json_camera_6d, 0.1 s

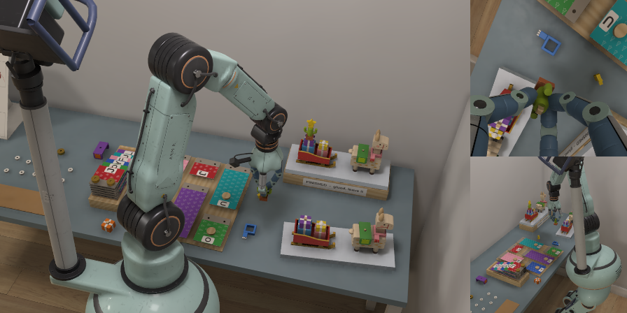R 83 83 1600, 0 75 66, 21 -65 73, 8, tips 0 -22 146, 6 3 146, -6 4 146. Base. Camera 1354, -1 -72 -70
{"arm": {"position": [0.083, 0.083, 1.600], "rotation": [-0.977, -0.139, 0.159, 0.212, -0.650, 0.730], "gripper": 0.008, "thumb": [0.000, -0.022, 0.146], "index": [0.006, 0.003, 0.146], "middle": [-0.006, 0.004, 0.146]}, "base": [0.000, 0.000, 0.000]}

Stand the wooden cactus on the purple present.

{"arm": {"position": [0.142, 0.103, 1.581], "rotation": [-0.979, -0.129, 0.160, 0.205, -0.639, 0.741], "gripper": 0.007, "thumb": [0.000, -0.007, 0.139], "index": [-0.011, -0.006, 0.134], "middle": [0.010, -0.009, 0.133]}, "base": [0.000, 0.000, 0.000]}
